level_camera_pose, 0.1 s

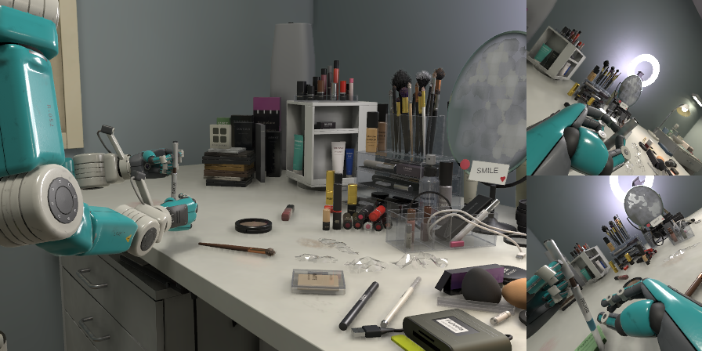R -144 198 924, -25 0 97, 97 0 25, 4, tips 10 24 83, 16 37 84, 5 38 83, -6 26 44, -14 26 39. L -145 124 934, 74 -11 -66, -66 7 -75, 0, tips 11 -23 72, 12 -36 74, 4 -30 42, -7 -28 37, -14 -27 34. Camera 1008, 0 16 99, 100 0 0
R464549481475500597597500525004t500500500i500500500m500500500r500500500l500500500 L464531483574489434434507425000t500500500i500500500m500500500r500500500l500500500

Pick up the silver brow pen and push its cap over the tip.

R463550482475500597597500525019t500494499i500508499m500507500 L463531486t503484489i503516488r500501500l501501501
